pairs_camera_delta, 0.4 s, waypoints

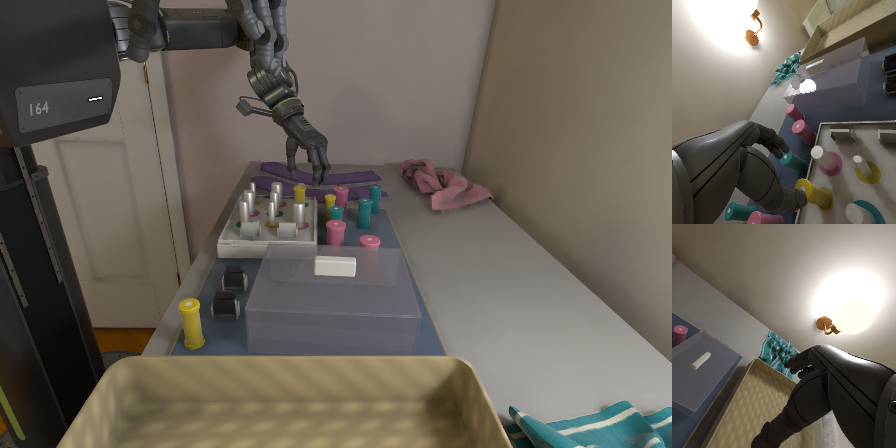R -92 -121 259, -5 90 43, 99 10 -10, 81, tips 13 -10 103, 18 89 104, 3 90 105, -11 90 102, -24 88 86. L -60 -91 731, -2 91 41, -80 -26 55, 48, tips 13 -9 105, 20 -70 105, 6 -70 105, -8 -34 54, -18 -34 48. Base. Camera 1143, 5 -90 -43

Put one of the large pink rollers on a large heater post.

R: position x=+0 y=+1 z=-1 rotation rx=+0.1 ry=+0.0 rz=+0.0 | L: position x=+102 y=+75 z=-106 thumb thumb_x=+0 thumb_y=+0 thumb_z=+0 index index_x=+0 index_y=+0 index_z=+0 middle middle_x=+0 middle_y=+0 middle_z=+0 ring ring_x=+0 ring_y=+0 ring_z=+1 little little_x=+1 little_y=+1 little_z=+2 | base forward=+0 left=+0 turn_left=+0.0
